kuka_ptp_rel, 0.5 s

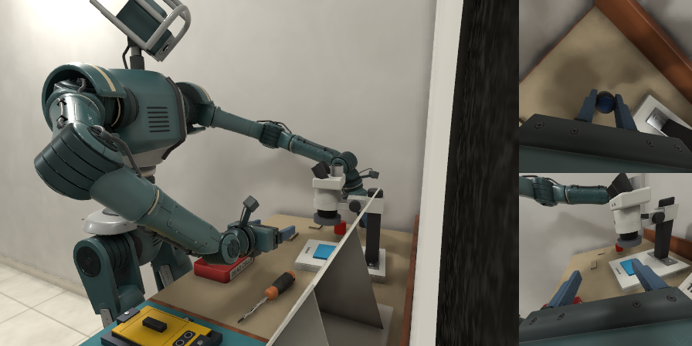R joints 72 44 -121 98 -130 -35 11, 427 -35 138, 25 96 -11, 97 -25 2, 90. L joints 69 27 -84 54 60 -62 54, 652 265 70, 33 12 -94, 35 -94 1, 30. Torso joints 491. Base. Camera 631 -758 418, -31 93 -18, 95 31 -2

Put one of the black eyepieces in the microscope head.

R: PTP_REL {A1 1.49, A2 2.31, A3 -2.31, A4 -0.46, A5 -2.45, A6 -2.86, A7 2.38}
L: PTP_REL {A1 9.24, A2 6.96, A3 1.72, A4 12.42, A5 -0.08, A6 -6.45, A7 6.80}
L: GRIP(0.0)
